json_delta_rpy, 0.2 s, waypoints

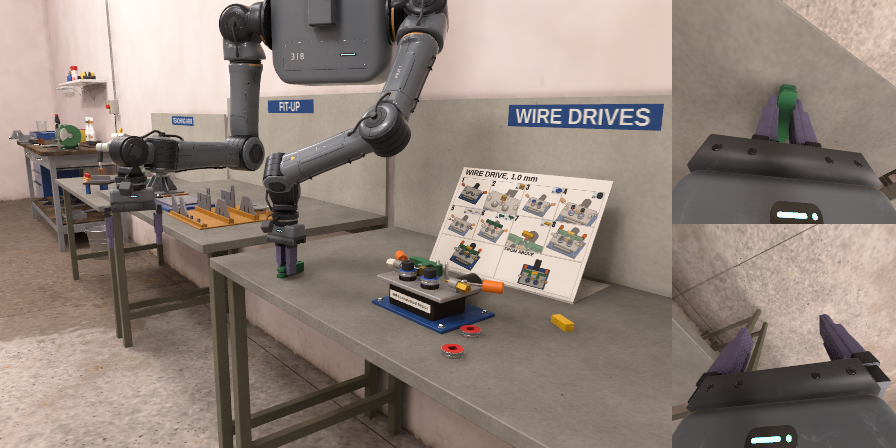R 407 -367 137, 4 1 -100, 65 -76 2, 94. L 170 -86 22, 1 0 -100, -34 -94 0, 20. Base. Camera 1463 452 442, -93 -29 -21, -29 96 -1

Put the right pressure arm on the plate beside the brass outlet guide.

{"right": {"position": {"x": 0.2, "y": 0.2, "z": 0.1}}, "left": {"position": {"x": 5.2, "y": 14.3, "z": 20.0}, "rotation": {"roll": -1.5, "pitch": -1.0, "yaw": 2.5}, "grip": 0.00}, "base": {"forward": 0.1, "left": -0.3, "turn_left": 0.0}}
